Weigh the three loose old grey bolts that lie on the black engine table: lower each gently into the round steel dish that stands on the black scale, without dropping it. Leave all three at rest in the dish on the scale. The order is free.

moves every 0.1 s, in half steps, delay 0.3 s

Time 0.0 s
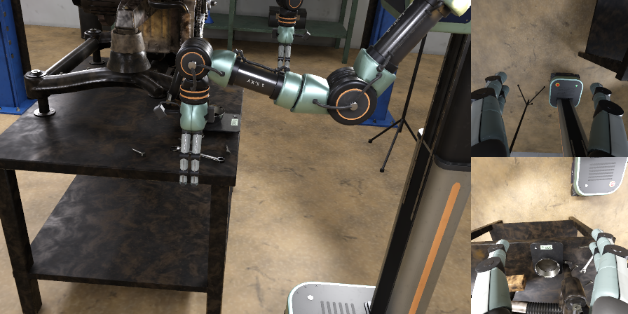C529 R549627646500600500495500400126t500425646i512574647m488574647e605515666 L485627472500600500505500600126t500575645i512426647m488426647e563582468

R504496499 L502498498
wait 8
R502494498t500501500i500499500m500499500
R495490491500508502500t500509500i500491500m500491500e537542498
R487484484498518502500t500512500i500488500m500488500e554568495
R480476476495526503500t500511500i500489500m500489500e542570489
R476472474493530503500t500508499i500490499m500490499e524556488
R471470469493534503500t500506500i500489500m500489500
R467470468493536503500t500506500i500489500m500489500
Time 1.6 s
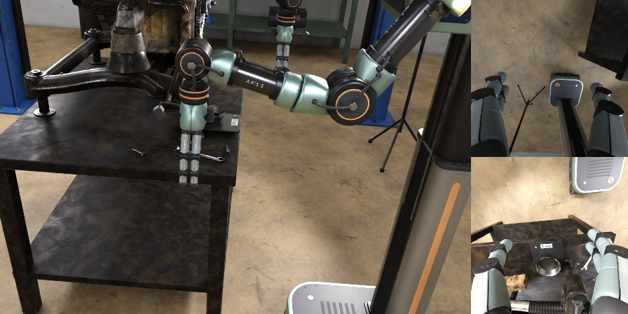C529 R547626645499600499489499401115t500433646i512565647m488565647e611522665 L484627472500600500505500600126t500575645i512426647m488426647e563582468

R465468468491538503500t500506500i500488500m500488500
R465466466491538503500t500507500i500489496m500489496
R467466466492538501500t500508499i500489491m500489491
R465466466492538501500t500509500i500487485m500487485
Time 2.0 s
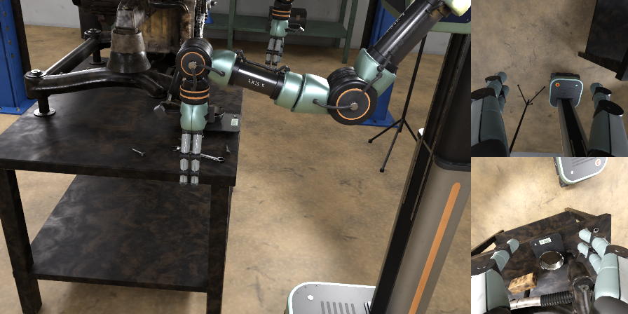C529 R541620639497600495467494406093t500442646i512552647m488552647e615534662 L485627472500600500505500600126t500575645i512426647m488426647e563582468

R465468466490538500500t500509497i500489488m500489488
R465468466490538500500t500509493i500489492m500489492
R465468466490538498500t500509489i500490497m500490497
R465466466490538498500t500512487i500494499m500494499
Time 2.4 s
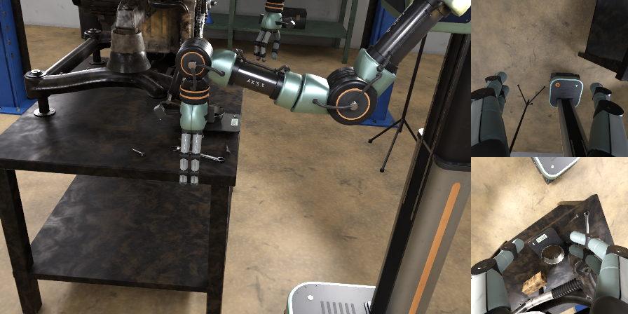C529 R533614633494599489442488419068t500451645i512536638m488536638e613546658 L485627472500600500505500600126t500575645i512426647m488426647e563582468

R463466465490538498500t500511491i500495500m500495500
R463466465490538498500t500508495i500496500m500496500
R466466464488536496500t500506498
R466466464488536496500t500505499
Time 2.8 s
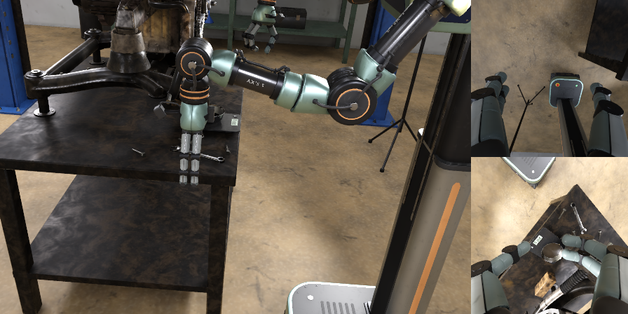C529 R525607626491598484423483439043t500464635i512524631m488524631e608557652 L485627472500600500505500600126t500575645i512426647m488426647e563582468

R465466466488536496500t500507500i500499500m500499500
R463466465489536494500t500504499
R467468468491534494500t500502500
R473472469493530495500i500498500m500498500
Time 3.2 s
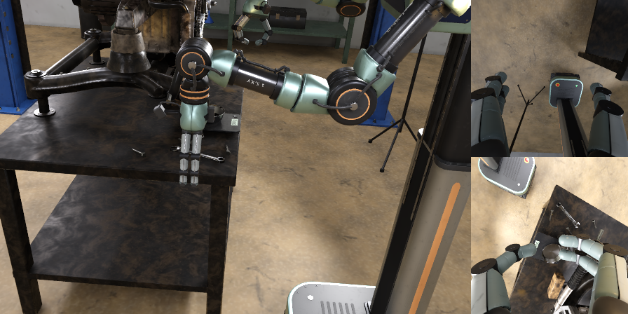C529 R517601619489597479409481463030t500474629i512521631m488521631e599566644 L485627472500600500505500600126t500575645i512426647m488426647e563582468

R478478476492524497500t500502499i500497499m500497499
R483482481494518497500t500501500i500499500m500499500
R492488488496510497500i500501500m500501500
R499492494498506500500t500500501
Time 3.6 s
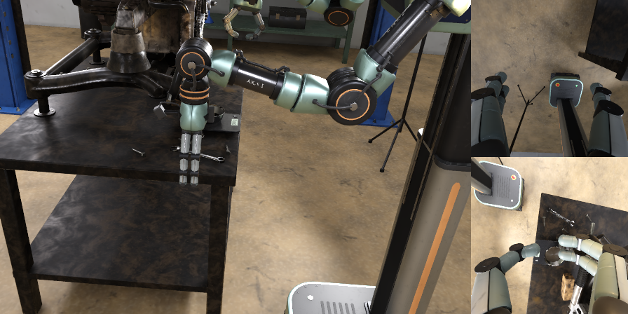C529 R510595612487596475402484487025t500478629i512520630m488520630e590571636 L484627472500600500505500600126t500575645i512426647m488426647e563582468

R500496498
hold
hold
hold
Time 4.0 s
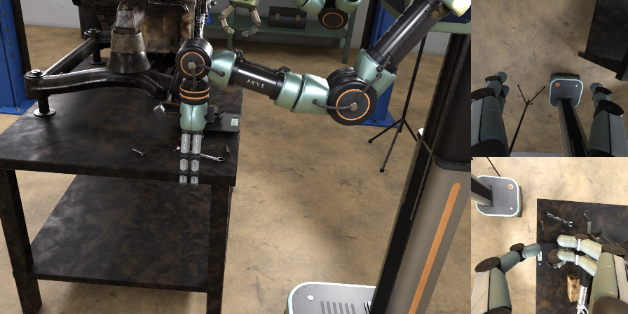C529 R507592610486595473401485497024t500479629i512519630m488519630e586572633 L485627472500600500505500600126t500575645i512426647m488426647e563582468

hold
hold
R505496497
R507496497
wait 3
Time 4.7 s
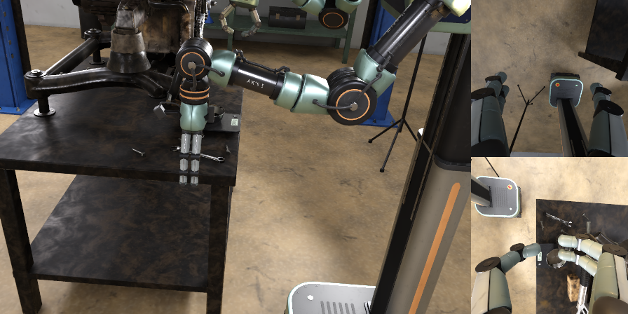C529 R507592610486595473401485497024t500479629i512520630m488520630e586572633 L485627472500600500505500600126t500575645i512426647m488426647e563582468

R502500498 L502500498
R502504498e495510495 L502506498e498506500
R502512498e495518495 L502514498e498514500
R502520498e495526495 L502522498e498522500
R502526498e495530495 L502526498e496528499
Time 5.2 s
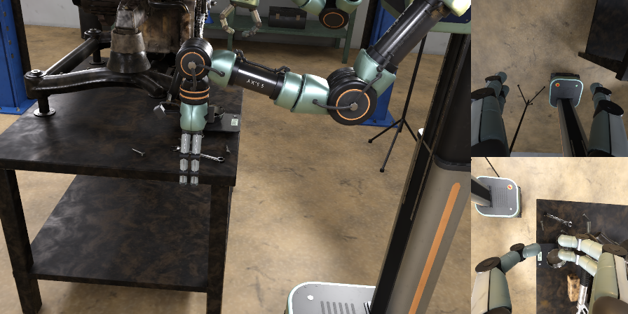C529 R507592610486595473401485497024t500479629i512520630m488520630e586572633 L485627472500600500505500600126t500575645i512426647m488426647e563582468

R502534498e497538495 L502534498e498536500
R502540498e497544495 L502540498e498540500
R502548500e499548496 L502550498e498544500
R502556500e501550494 L502556498e498544500
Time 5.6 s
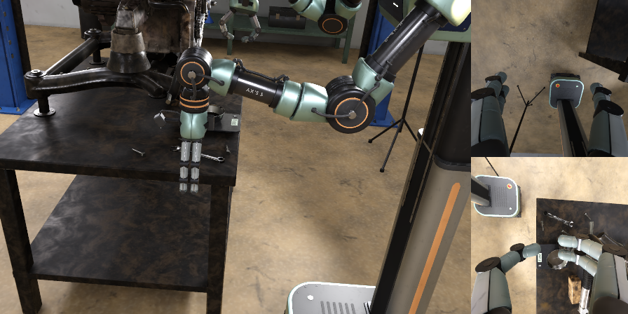C529 R507597609486595473401485497024t500479629i512520630m488520630e586577633 L485632472500600500505500600126t500575645i512426647m488426647e563586468

R502550498e499548494 L502550498e498544500
R502544498e497546495 L502542500e498542500
R504540499e496546497 L502540500e498542500
R504542501e496546497 L502542500e498542500
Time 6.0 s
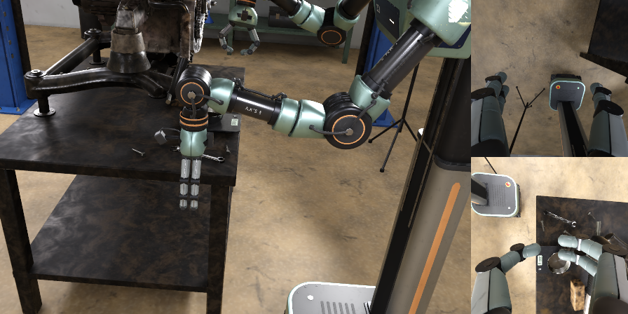C529 R507608610486595473401485497024t500479629i512520630m488520630e587586633 L485643472500600500505500600126t500575645i512426647m488426647e563595468

R502542500e496546497 L502542498e498542500
R502540498e494546497 L500540498e496542499
R502540498e495546495 L500542498e496542499
R502542498e497546495 L502544498e498544500
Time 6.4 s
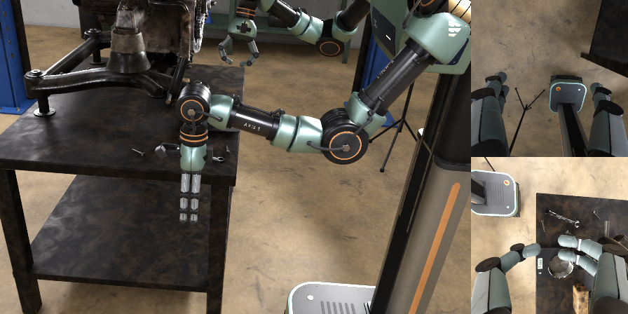C529 R507617610486595473401485497024t500479629i512520630m488520630e587595633 L485652472500600500505500600126t500575645i512426647m488426647e563604468

R502542498e497546495 L502544498e498544500
R502544498e497546495 L502544498e498544500
R502540498e496544497 L502540498e498542500
R502540500e496544497 L502540498e498542500
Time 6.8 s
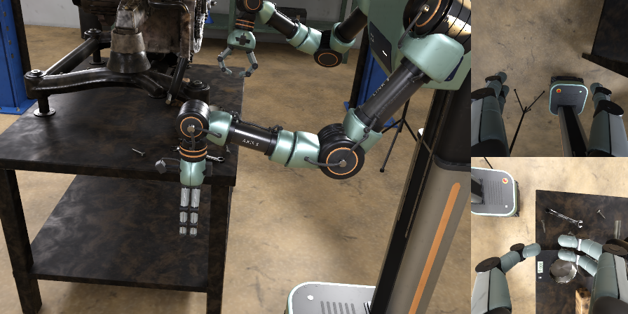C529 R507626610486595473401485497024t500479629i512520630m488520630e587604633 L485661472500600500505500600126t500575645i512426647m488426647e563613468

R502542500e496544497 L502542500e498542500
R504542499e497546495 L502542500e498542500
R504540499e496544497 L502540500e498542500
R502542498e496546497 L502542498e498542500
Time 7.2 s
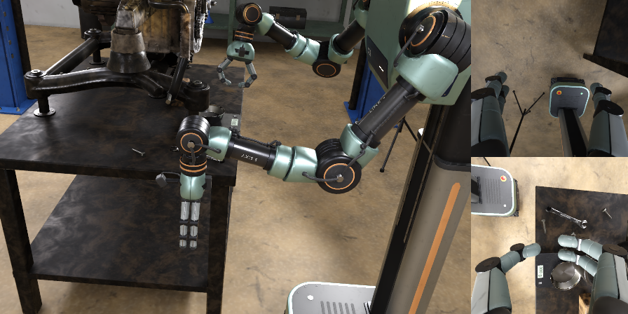C529 R507635610486595473401485497024t500479629i512520630m488520630e587613633 L485670472500600500505500600126t500575645i512426647m488426647e563622468

R502542498e497546495 L502542498e498544500
R502542498e497546495 L502544498e498542500
R502538500e496544497 L500540498e498542500
R502542500e496546497 L500542498e498542500
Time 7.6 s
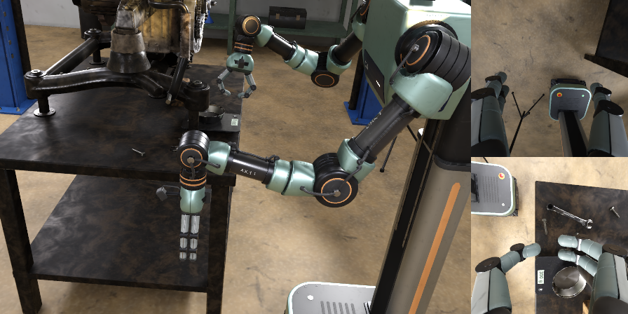C529 R507645609486595473401485497024t500479629i512520630m488520630e587622633 L485680472500600500505500600126t500575645i512426647m488426647e563632468

R502542498e497546495 L500540500e498542500
R502542498e497546495 L502542500e498542500
R502538498e496544497 L502540500e498542500
R502540500e496546497 L502542498e498544500
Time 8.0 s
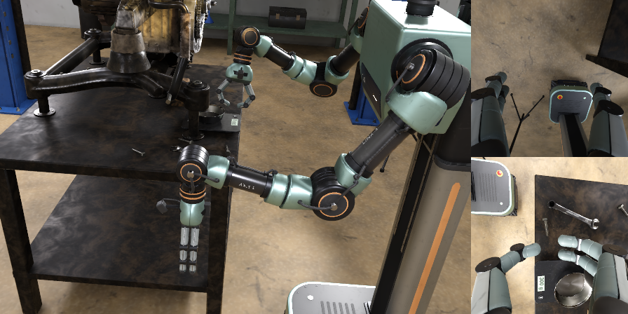C529 R507654610486595473401485497024t500479629i512520630m488520630e587632633 L485689472500600500505500600126t500575645i512426647m488426647e563641468

R502542498e496548497 L502544498e498544500
R502544498e497546495 L502544498e498544500
R502544498e497548495 L502544498e498544500
R502544500e496546497 L502544498e498544500
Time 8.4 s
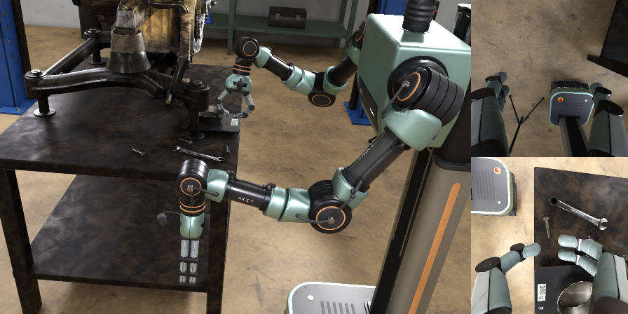C529 R507663610486595473401485497024t500479629i512520630m488520630e587641633 L485697472500600500505500600126t500575645i512426647m488426647e563650468

R502540500e496544497 L500542500e498542500
R502538500e496544497 L500538500e498542500
R502530498e492542499 L502530500e496542499
R502524498e492534499 L502524498e498534500
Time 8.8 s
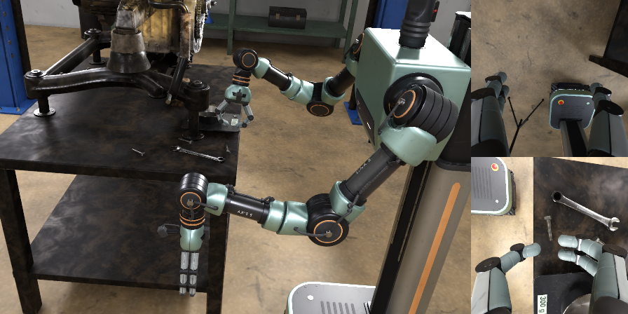C529 R507672610486595473401485497024t500479629i512520630m488520630e586650633 L485707472500600500505500600126t500575645i512426647m488426647e563659468

R502514498e494522497 L502516498e498520500
R502508498e497512495 L500508498e498508500
R502502498
hold
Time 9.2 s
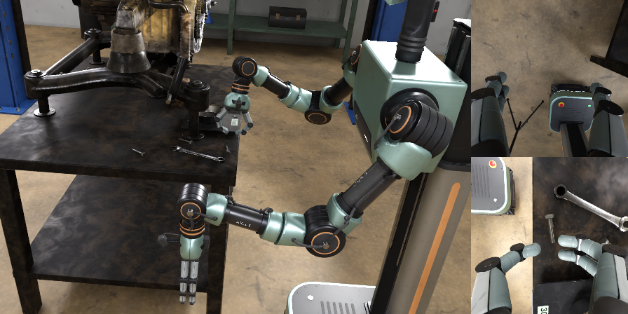C529 R507678610486595473401485497024t500479629i512520630m488520630e586658633 L485713472500600500505500600126t500575645i512426647m488426647e563668468

hold
R498516489t500502500i500499500m500499500
R491534478500502500500t500504498i500498499m500498499
R489540470502504500500t500501500i500499500m500499500
R490534472502504500500t500502499i500498499m500498499
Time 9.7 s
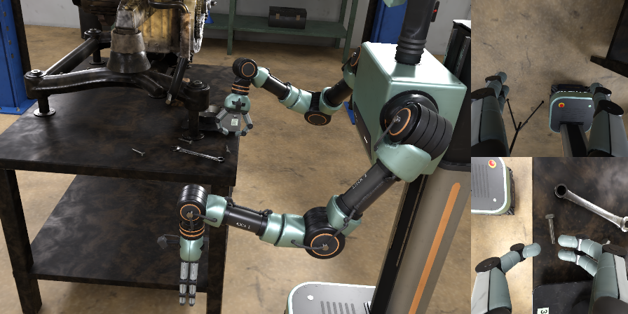C529 R507679609486595473401485497024t500479629i512520630m488520630e586659633 L485714472500600500505500600126t500575645i512426647m488426647e563669468

R495526481t500503499i500497499m500497499
R499518494500502500500t500504498i500497499m500497499
R500512498t500499501i500500501m500500501
R502510500 L502498500
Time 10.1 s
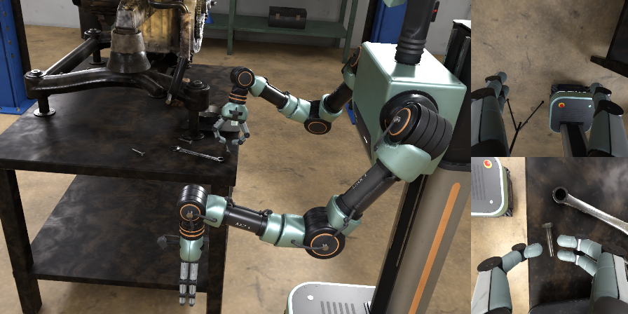C529 R505686605486595474401485499020t500481629i512519630m488519630e585665625 L484714472500600500505500600126t500575645i512426647m488426647e563669468

hold
hold
hold
hold
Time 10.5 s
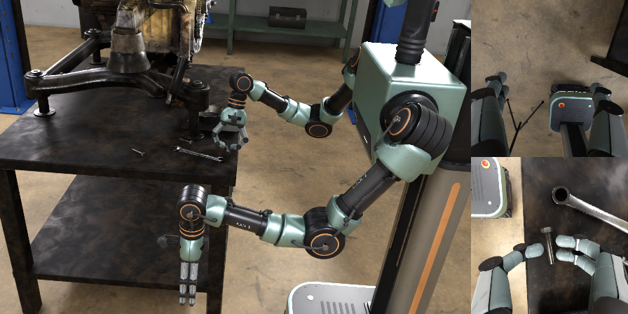C529 R505689604486595474401485500017t500482629i512517630m488517630e586666623 L485714472500600500505500600126t500575645i512426647m488426647e563669468

R500504498
R500508498
R502506498
hold
hold
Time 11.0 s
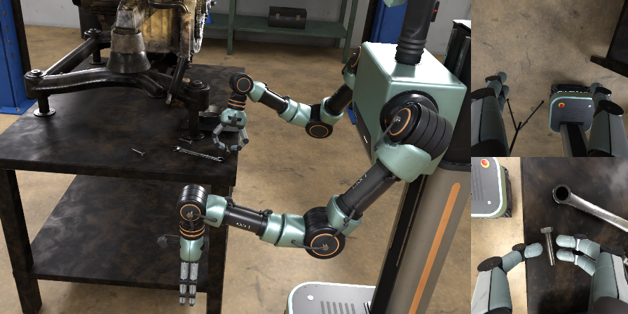C529 R505690604486595474401485500019t500481629i512517630m488517630e586666623 L485714472500600500505500600126t500575645i512426647m488426647e563669468

hold
Rt500505500i500495500m500495500
hold
Ri500495500m500495500
Rt500503500i500495500m500495500
Rt500503500i500495500m500495500
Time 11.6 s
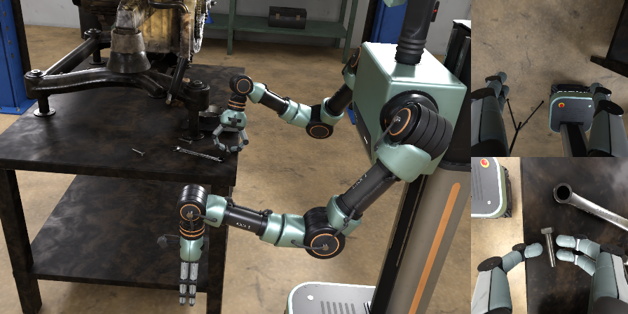C529 R505691604485595474401485500017t500482629i512517630m488517630e586667622 L485714472500600500505500600126t500575645i512426647m488426647e563669468

Rt500503500i500495500m500495500
Rt500499500i500495500m500501500
Rt500499500i500499500m500499500
R502498500t500502499i500499499m500498499
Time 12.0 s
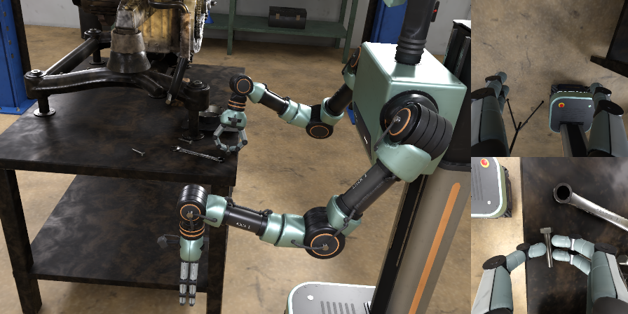C529 R505691604485595474401485500006t500487629i512510631m488511631e586667622 L485714472500600500505500600126t500575645i512426647m488426647e563669468

Rt500505497i500498498m500496498
Rt500506497i500497498m500496498
Rt500505497
R502500498t500505497i500496497m500496498
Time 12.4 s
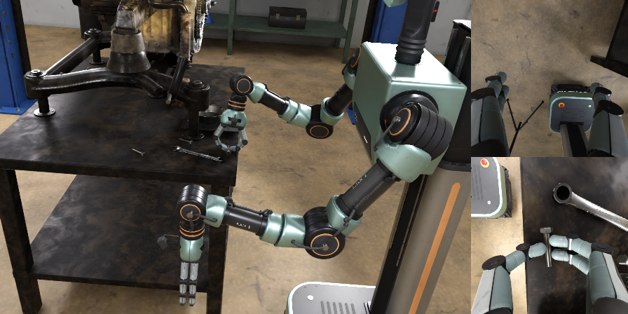C529 R505691604485595474401485500005t500487630i512508631m488510631e586667622 L485714472500600500505500600126t500575645i512426647m488426647e563669468

R502502498
hold
Ri500495498
R502502500
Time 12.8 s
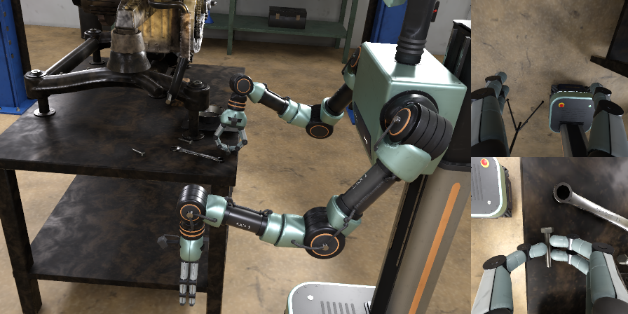C529 R505691604485595474401485500004t500488629i512509631m488509630e586667622 L485714472500600500505500600126t500575645i512426647m488426647e563669468

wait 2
R502496500
R502488500
R506476503
R509468508
R510468526498500502500
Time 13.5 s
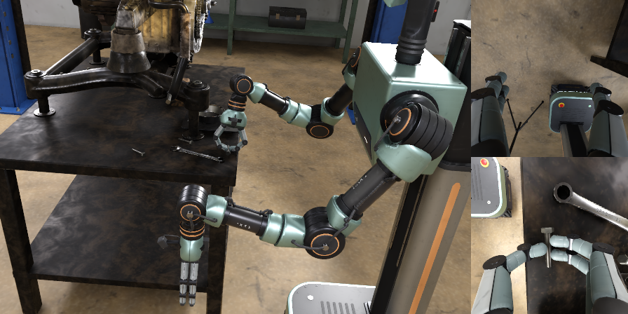C529 R505691604485595474401485500004t500488629i512509630m488509630e586667623 L485714472500600500505500600126t500575645i512426647m488426647e563669468

R510472548495500503500
R510476573496498501500
R508474586496496499500
R505462592496496497500
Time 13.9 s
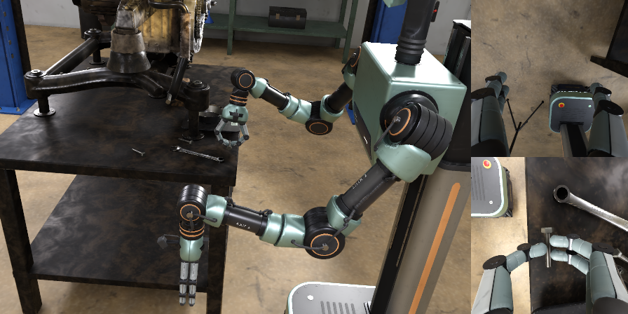C529 R506686606485595474401484500004t500488629i512509631m488509630e587664627 L485714472500600500505500600126t500575645i512426647m488426647e563669468

R499450593496496497500
R489446589
R477450587498496500500
R458462582495498503500
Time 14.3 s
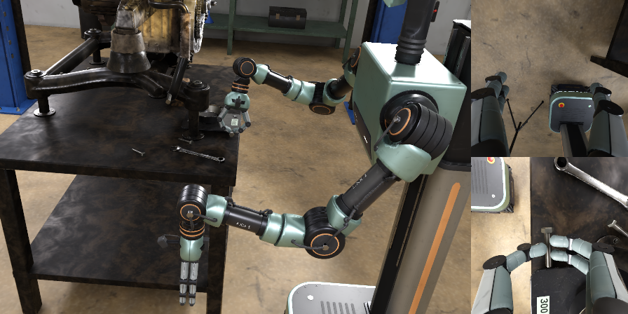C529 R507680623486595471401485498004t500488629i512509631m488509630e591651644 L485714472500600500505500600126t500575645i512426647m488426647e563669468

R440474577493498507500
R431490559495498507500
R432498543497498506500
R441504527498498502500
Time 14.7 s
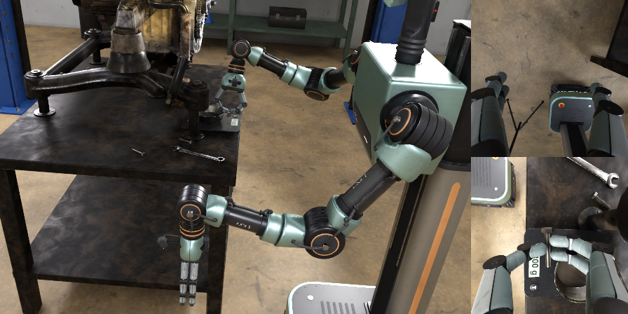C529 R502671641487594467401485496004t500488629i512509631m488509630e585642649 L485714472500600500505500600126t500575645i512426647m488426647e563669468

R455506515
R473506506
R488504500
hold
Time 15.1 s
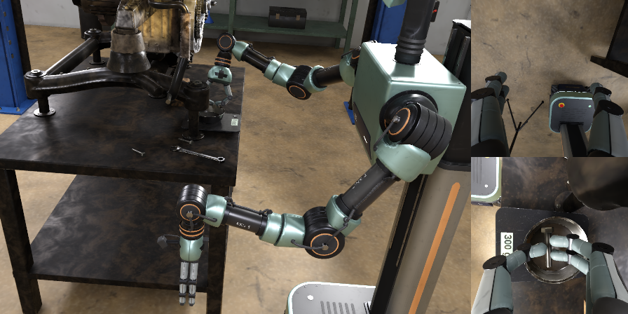C529 R489670652484591463402481496004t500488629i512509631m488509630e568638643 L484714472500600500505500600126t500575645i512426647m488426647e563669468

hold
hold
R499508496502494500500
R495516495502490500500
